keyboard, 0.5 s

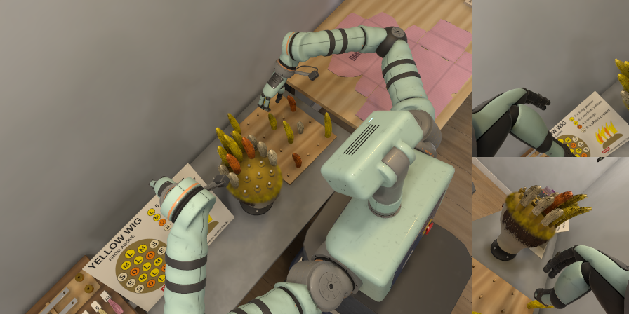R -8 1017 634, -4 100 -2, -80 -5 -60, 27, tips 12 20 104, 20 60 105, 5 59 105. L -217 762 251, 0 100 0, 79 0 -61, 81, tips 13 10 103, 18 -89 104, 3 -90 105. Base. Camera 1302, -11 91 41, 99 12 0

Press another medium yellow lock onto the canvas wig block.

R> a12 f64 w93 e11 l2
